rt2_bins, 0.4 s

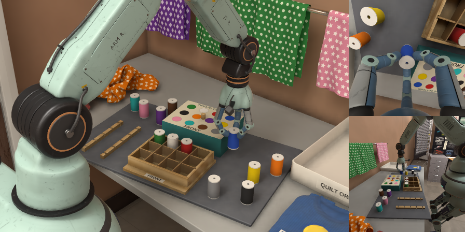R 502 -64 893, 1 0 -100, 9 100 0, 27, tips 0 -21 146, 19 11 146, -19 11 146. Base. Camera -447 -712 1603, 64 59 -50, 68 -74 0

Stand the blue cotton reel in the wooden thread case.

0 78 165 134 128 128 128 234 128 128 128 128 128 128 128 128 128 128 128 128
